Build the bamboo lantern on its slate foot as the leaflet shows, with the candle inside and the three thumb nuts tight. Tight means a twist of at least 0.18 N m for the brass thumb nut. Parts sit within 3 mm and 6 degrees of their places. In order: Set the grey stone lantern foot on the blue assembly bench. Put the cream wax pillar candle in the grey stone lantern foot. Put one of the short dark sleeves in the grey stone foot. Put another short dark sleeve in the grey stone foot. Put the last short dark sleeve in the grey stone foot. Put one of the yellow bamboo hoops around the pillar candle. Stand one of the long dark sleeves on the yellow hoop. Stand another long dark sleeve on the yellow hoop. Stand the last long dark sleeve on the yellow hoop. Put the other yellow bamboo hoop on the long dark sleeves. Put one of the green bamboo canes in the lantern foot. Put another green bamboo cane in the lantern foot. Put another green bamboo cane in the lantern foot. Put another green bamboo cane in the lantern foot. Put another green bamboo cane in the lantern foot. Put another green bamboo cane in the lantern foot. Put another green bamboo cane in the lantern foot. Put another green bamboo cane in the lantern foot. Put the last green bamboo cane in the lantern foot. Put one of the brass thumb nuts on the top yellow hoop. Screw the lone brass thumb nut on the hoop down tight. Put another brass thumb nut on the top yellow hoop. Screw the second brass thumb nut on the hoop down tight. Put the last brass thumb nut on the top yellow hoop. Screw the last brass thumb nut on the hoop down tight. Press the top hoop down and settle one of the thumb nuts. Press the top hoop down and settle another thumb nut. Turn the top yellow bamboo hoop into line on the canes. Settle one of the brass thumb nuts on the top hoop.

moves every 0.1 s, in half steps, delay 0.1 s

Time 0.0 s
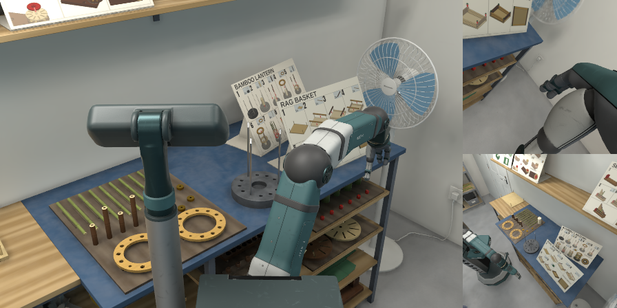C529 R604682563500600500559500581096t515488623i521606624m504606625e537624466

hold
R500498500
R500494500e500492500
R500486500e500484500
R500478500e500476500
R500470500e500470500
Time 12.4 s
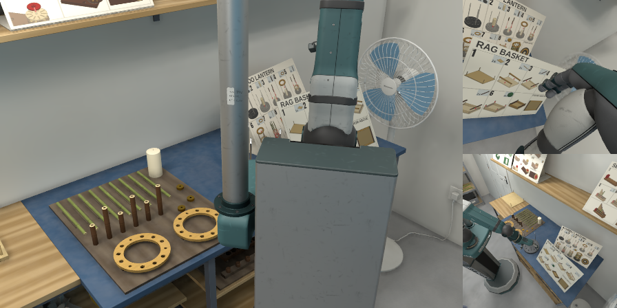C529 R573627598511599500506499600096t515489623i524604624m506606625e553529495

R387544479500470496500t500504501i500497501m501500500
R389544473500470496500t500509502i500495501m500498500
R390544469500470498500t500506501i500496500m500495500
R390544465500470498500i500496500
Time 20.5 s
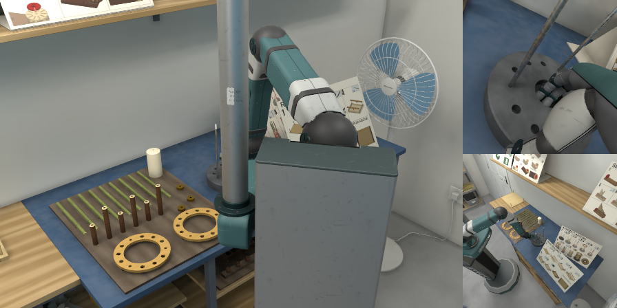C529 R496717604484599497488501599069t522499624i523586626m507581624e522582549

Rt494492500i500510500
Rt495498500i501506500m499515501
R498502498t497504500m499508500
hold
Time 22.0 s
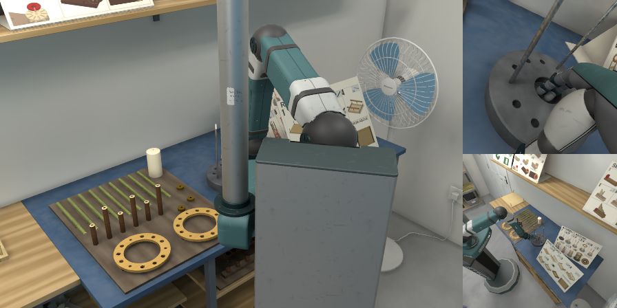C529 R497717602483599498489500599086t515496624i524597626m506598625e522582549

Rt500506500i500496500m500494500
Rt500512500i500490500m500488500
Rt500512500i500490500m500488500
Rt500511500i500490500m500488500
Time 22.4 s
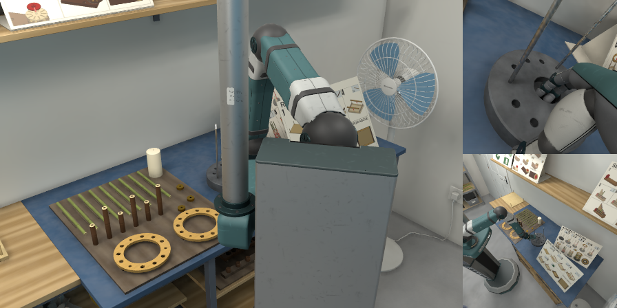C529 R497717602484599498489500599071t515504625i524590626m506590625e522582549

Rt499500500i500502500m501500500
Rt500511500i500497500m500496499
Rt501524498i499491500m500490498
Rt502533495i499485499m499485497
Rm499485498
Rt502533494i499483499m499482497
hold
hold
Rm499483497
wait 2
R502500500502498500500
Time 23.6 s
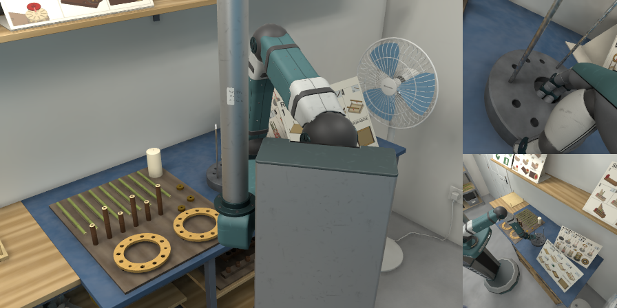C529 R497717602484599498489500599063t515508625i523587626m507586625e522582549

R502500500502498498500
R502498500500496496500
R504498502502494496500
R504498502502492494500
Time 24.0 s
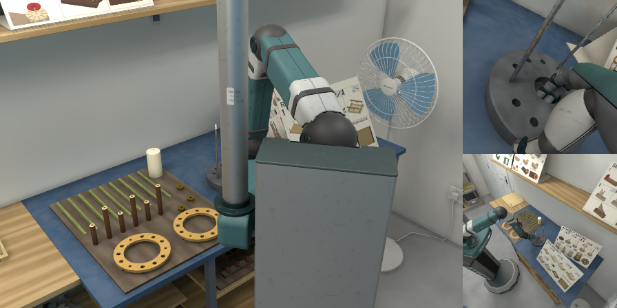C529 R498717602485599498486500599063t517508625i523588626m507586625e522581549

R506498502502490492500
R506498502502490492500t498533494i500484499
R506498502502490492500
R508498502502490492500t493533494i501484499
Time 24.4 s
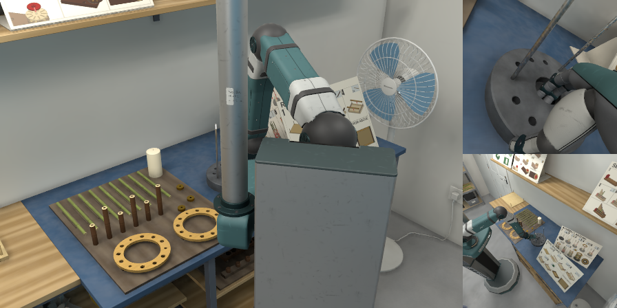C529 R498717602491600498480500598063t521508625i523588625m507585625e522581549

R508496502502490494500
R506496500502492494500
R504498500502494496500t490533494m499485497
R502498500502494496500
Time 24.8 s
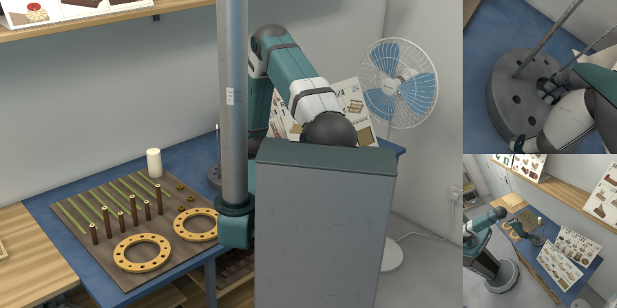C529 R499717602495600499475500597063t522508625i523588625m507585625e522581549

hold
Rt489533494
hold
Rt488533493i501483499
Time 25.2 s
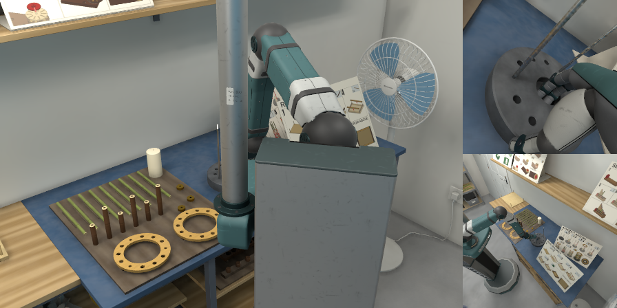C529 R500717602496600499474500596063t521508625i523588625m507585625e523581549

hold
R502500500500500500500
Rt488533493i502483499
hold
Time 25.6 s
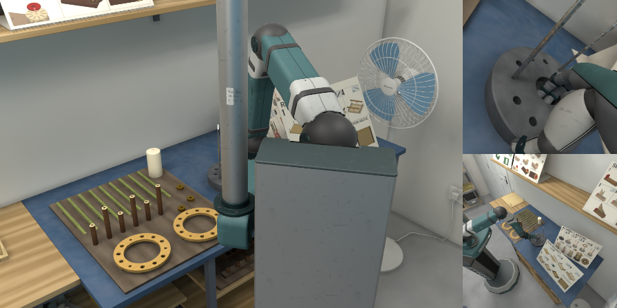C529 R500717603495600499475500597063t519508625i524588625m507586625e523581549

hold
Rt491528496i500486500m499487498
Rt495512499i500494500m500494499
Rt500499500i500501500m500501500
Rt500497500i500503500m500503500
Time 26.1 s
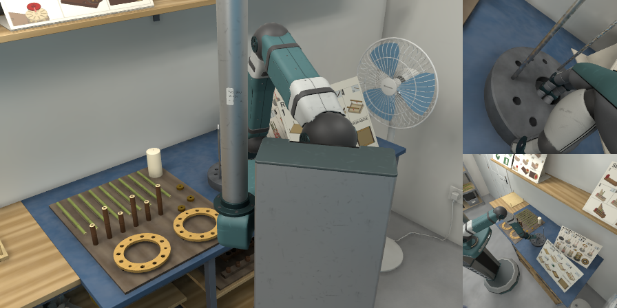C529 R500717603495600499475500597065t519507625i524588625m507586625e523581549

Rt500496500i500505500m499504500
Rt498487499i500510500m499512499
Rt497489500i500510500m499511500
Rt497493500i500503500m500506500
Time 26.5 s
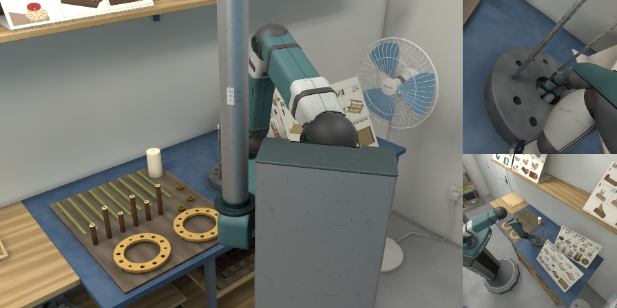C529 R500717603496600499474500597082t518499624i524597625m507595625e523581549

Rt498500500
hold
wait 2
R498480500500498498500
R498456500
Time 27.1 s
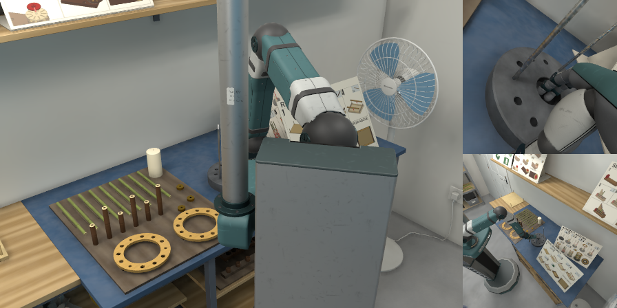C529 R500717602496600499474500596086t516496624i524597626m507598625e523581549

R500432500
R502416500
R502402500
R500394500500500500500
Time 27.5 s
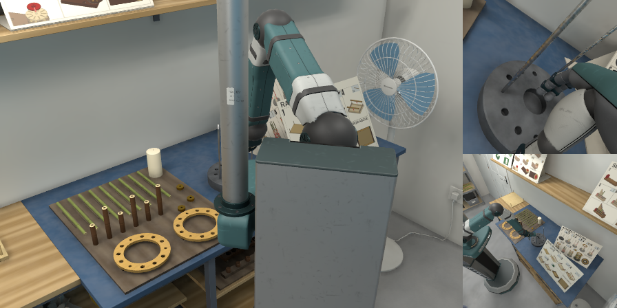C529 R500704603497600499473500596086t516496624i524597626m507598625e524570544

R490392502500496498500
R478392507500492498500
R463398512502488496500
R449404514502484496500
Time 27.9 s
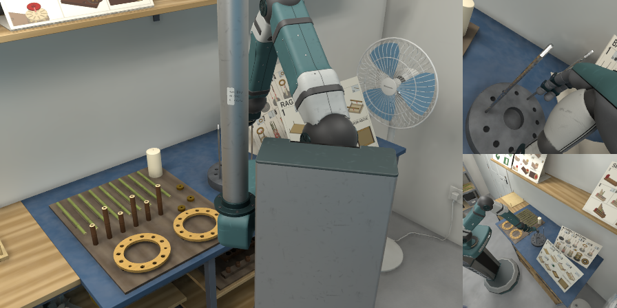C529 R498681603497600500470500595086t516496624i524597625m507598625e527554533

R441408517502482494500
R435412517504480494500t500502500
R425420520506476492500t500501500m500499500
R415436522506474492500t500501500
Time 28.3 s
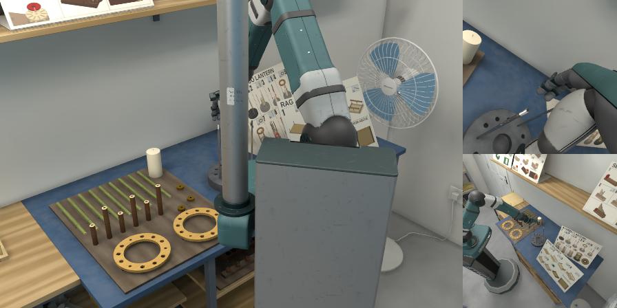C529 R486661607501600502458499591086t516496624i524597625m507598625e526546524

R403466527506472492500t500505501i500497500m500497500
R397498529508470490500t499502500
R399528527508472492500t500509501i500497501m500496500
R403548525508474492500t500501500i500498500
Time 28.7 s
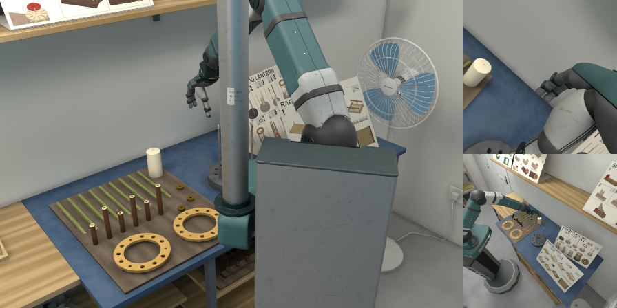C529 R468653612508599507440499580080t516500625i524595626m507595625e519550525

R407560522508476494500t500507500i500496500m500496500
R411566522508476494500t500499499i500498499m500498500
R411568522508476494500t500504500i500500501m500497500
R413568520510478494500t500508500i500497500m500494500
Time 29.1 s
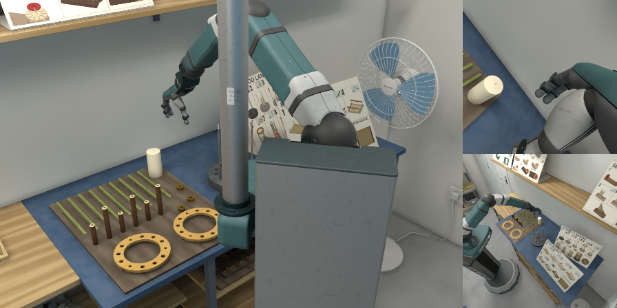C529 R448664618512598513426500567071t515505625i524591626m507591625e508565532

R423566518508480496500t500499500i500499500m500499500
R435562515508484496500m500501500
R458554510506490498500
R480544505
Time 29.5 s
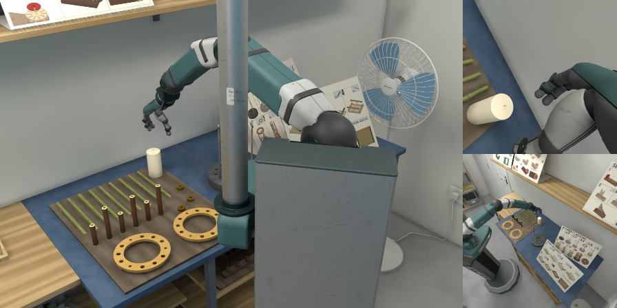C529 R432678622515597520417501556068t515506625i524590626m507589625e498584537

R494526502
R498508500502500502500
Rt500499500
hold
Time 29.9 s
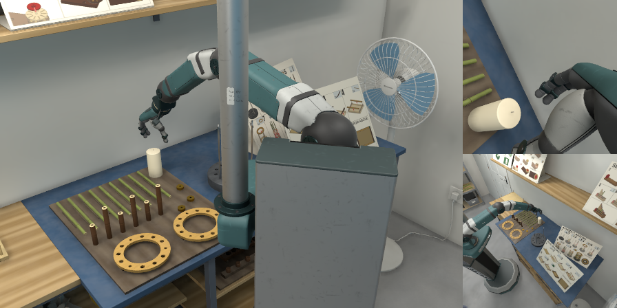C529 R429684623514597522416500554071t515504625i524590626m507590625e496590538

R500502500
R494514502
R486528503500498500500
R482544501
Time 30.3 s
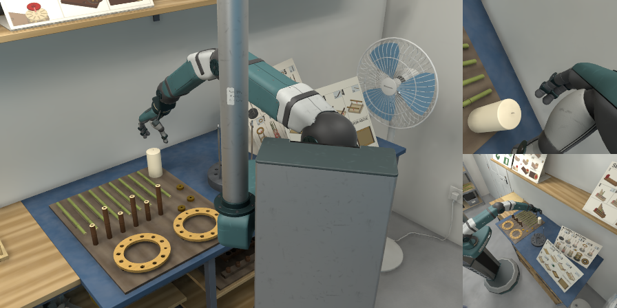C529 R428685623514597522416500554072t515503625i524590626m507590625e496592538

R484556501500498500500
R492558500
R498550500
R500536500
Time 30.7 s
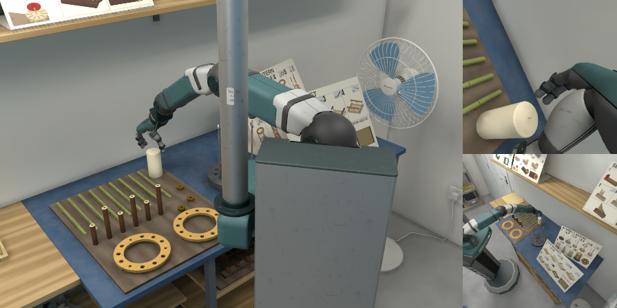C529 R426695623514597522415500553072t515503625i524590626m507590625e494603539

R500524500
R500512500
hold
hold
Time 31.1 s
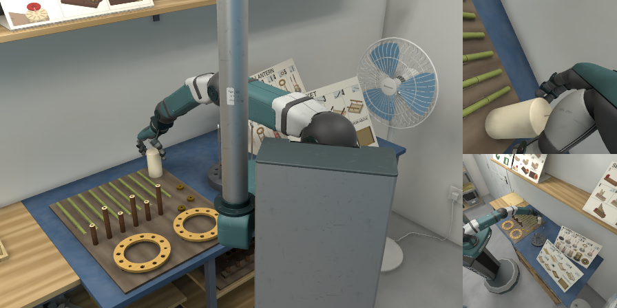C529 R425701624514597522415500553072t515503625i524590626m507590625e494608539

Rt500505500i500495500m500494500
Rt500511500i500489500m500488500
Rt500511500m500488500
Rt500510500i500489500m500488500
Rt500510500i500488500m500488500
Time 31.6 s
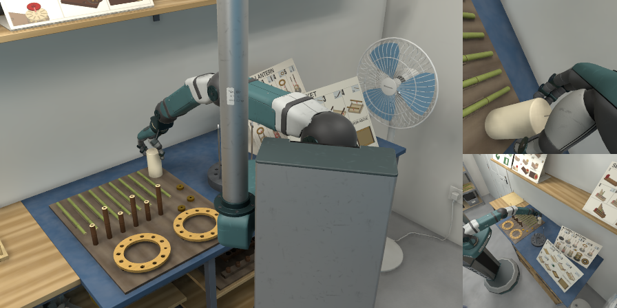C529 R425701624514597522415500553054t515512625i524581626m507580625e494608539

Rt500509500i500489500m500501500
Rt500499499i500499499m500499499
Rt501509499i499497499m500495498
Rt502517497i499492498m500489497
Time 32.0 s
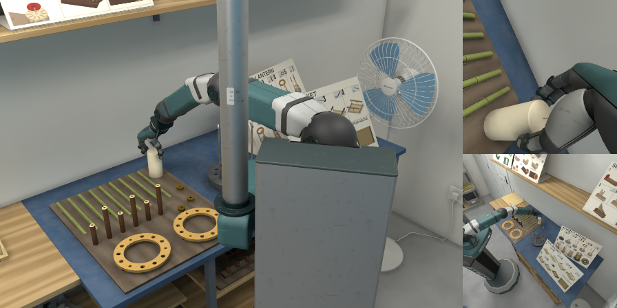C529 R425701624514597522415500553045t515515625i524575626m507577626e494608539

Rt502524495i499489498m499488497
Ri499489498
Rt502524494i498487497m499486496
Rt501524495i498486497
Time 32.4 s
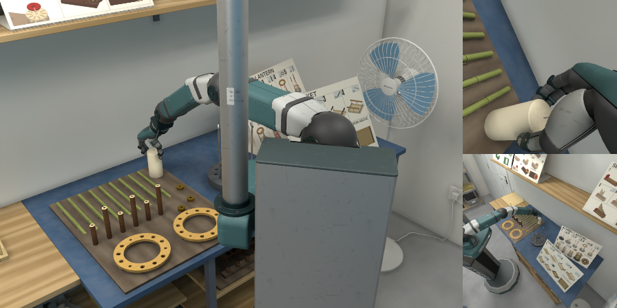C529 R425701624514597522415500553042t516517624i524575625m506575625e494608539

hold
hold
hold
R500482498
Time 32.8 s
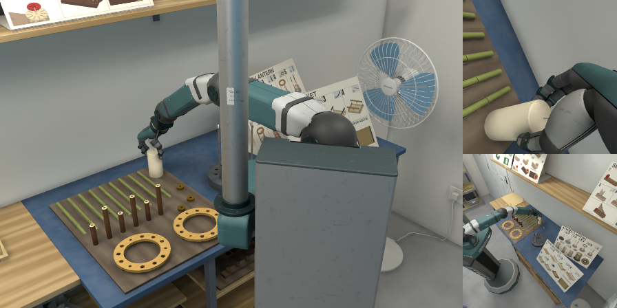C529 R425701624514597522415500553042t515516624i523574625m506574625e494608539

R500462498
R500436500
R506420500
R526412497500502500500
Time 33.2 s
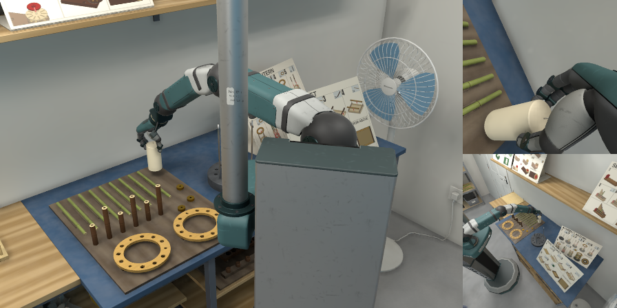C529 R425692623513597522415500553042t516516624i523574625m506574625e494602539

R550416494500506500500
R576430492498508500500
R594448492498510498500
R602458491498512498500
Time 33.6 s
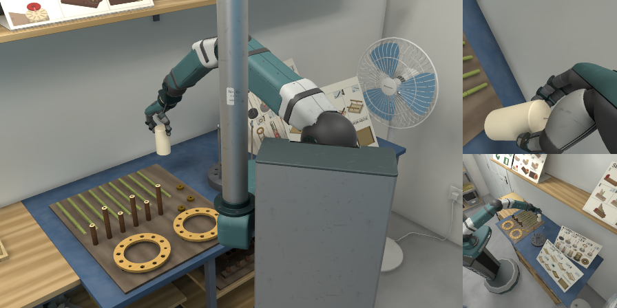C529 R437676622514597522418500557042t516516624i523574625m506574625e500582537

R606460491500514500500
R606460491500514500500
R604460491498514498500
R604460493498514498500
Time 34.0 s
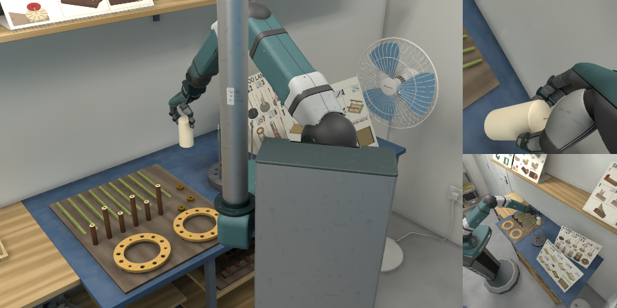C529 R458668620516597521423499564042t516516624i523574625m506574625e510565534

R604460493498514498500
R606458491500516498500
R604460491500516500500
R598462493500516500500
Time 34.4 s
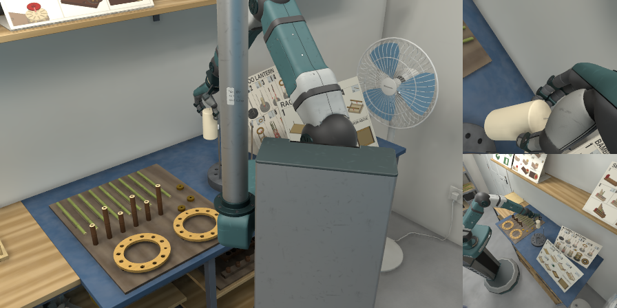C529 R479659618518597519430499572042t516516624i523574625m506573625e521553529

R586470494498514498500
R566486497498510498500
R544502498500506498500t500525495i499488498m501488497
R522504501
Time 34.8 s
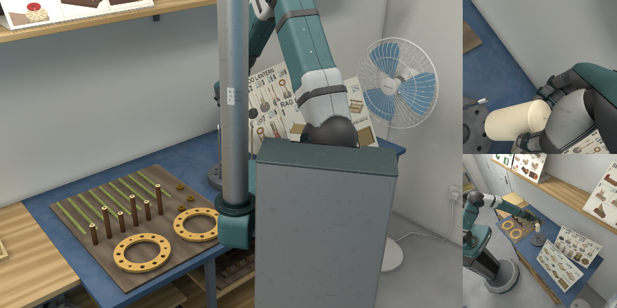C529 R495655616520597517437500578042t515516624i523574625m506573625e529546525

R510502502
hold
hold
R500518498
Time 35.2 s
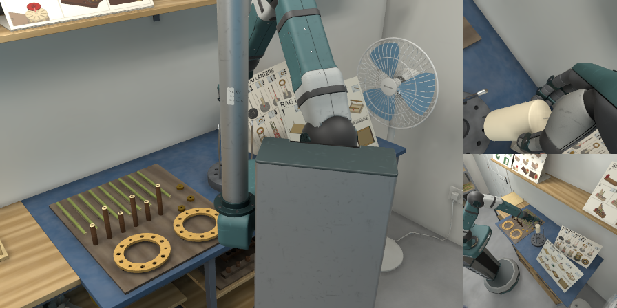C529 R497655617520597517437500578042t514516624i524574626m507574626e529546525

R498542498
R498566500
R500582500
R500596500
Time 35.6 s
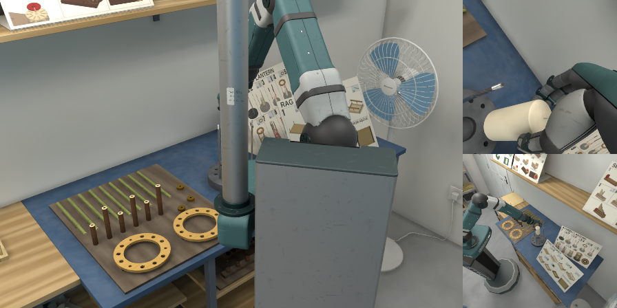C529 R496666616520597516437500578042t514516624i524574626m507574626e528550529

R500600500
R500592498t502525494m499487496
R500576498
R500554498
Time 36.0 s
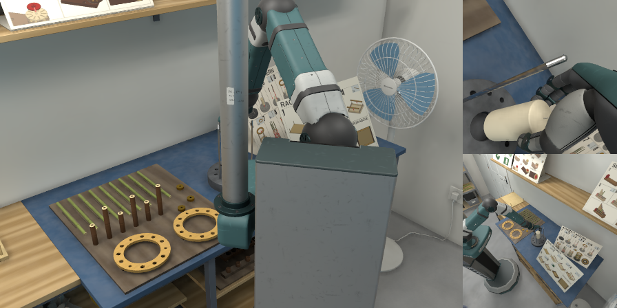C529 R496686616520597516437500578042t514516624i524574626m507574626e525561538

R500536498
R500518500t503524495i498487497
hold
hold
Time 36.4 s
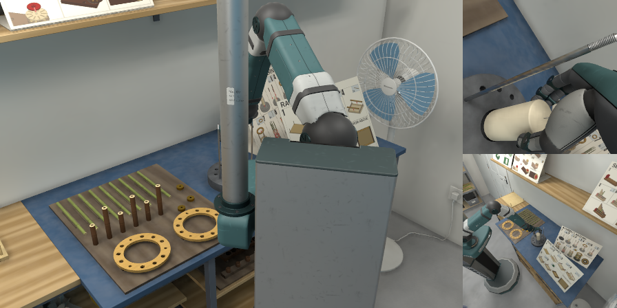C529 R496693617520597516437500578042t515517624i524574626m506574626e523567542

hold
hold
R500500498
R500504498
R500508498
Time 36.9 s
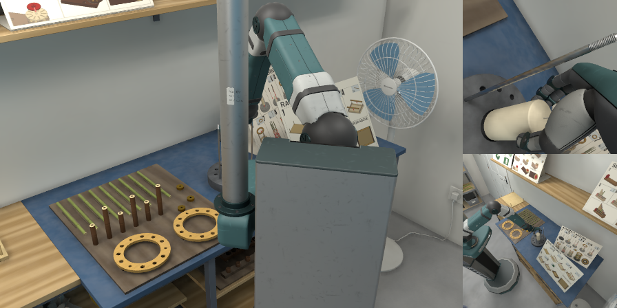C529 R496693616520597517437500578042t516516624i524574626m506574626e523567542

R500510500
R500510500
R500508498
R500508498
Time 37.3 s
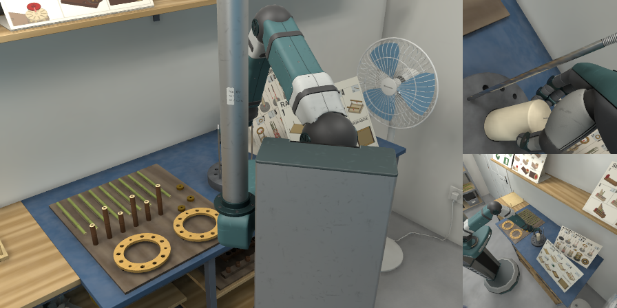C529 R496695616520597516437500578042t516516624i524574626m506574625e523569543

R500510498
R500510500t500525494
R500510500
R500510500
